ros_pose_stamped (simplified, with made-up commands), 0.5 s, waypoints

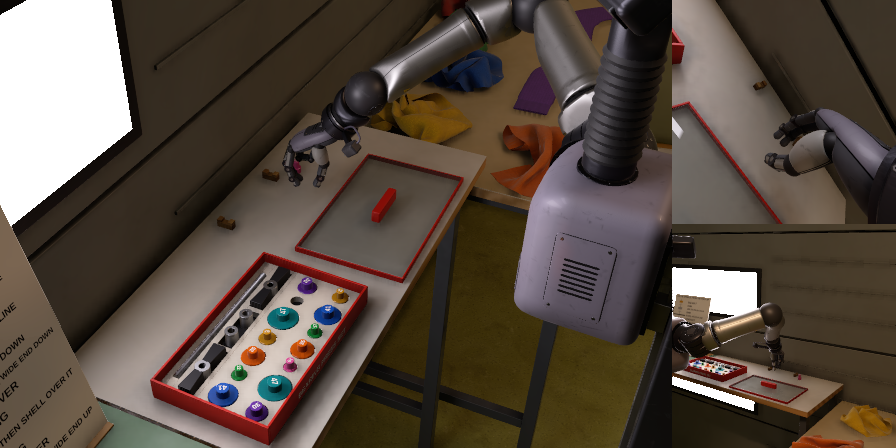R 551 -186 64, 0 0 -100, 98 20 0, 20, tips 13 23 105, 20 56 105, 5 56 105, -8 34 55. Base. Camera -40 882 914, 35 -71 -61, -89 -45 0
pose: {position: {x: 0.5509, y: -0.1855, z: 0.0643}, orientation: {x: -0.631, y: -0.776, z: -0.001, w: 0.000}}
gripper: {position: 0.0201}
thumb: {thumb_x: 0.0128, thumb_y: 0.0233, thumb_z: 0.1046}
index: {index_x: 0.0202, index_y: 0.0561, index_z: 0.1049}
middle: {middle_x: 0.0048, middle_y: 0.0559, middle_z: 0.1051}
ring: {ring_x: -0.0083, ring_y: 0.0337, ring_z: 0.0554}
base: {forward: 0.0000, left: 0.0000, turn_left: 0.000}

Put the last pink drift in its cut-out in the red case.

pose: {position: {x: 0.6221, y: -0.2735, z: 0.0526}, orientation: {x: -0.700, y: -0.714, z: 0.001, w: 0.000}}
gripper: {position: 0.0206}
thumb: {thumb_x: 0.0129, thumb_y: 0.0233, thumb_z: 0.1038}
index: {index_x: 0.0200, index_y: 0.0563, index_z: 0.1050}
middle: {middle_x: 0.0049, middle_y: 0.0559, middle_z: 0.1052}
ring: {ring_x: -0.0082, ring_y: 0.0337, ring_z: 0.0555}
base: {forward: 0.0001, left: 0.0002, turn_left: 0.000}
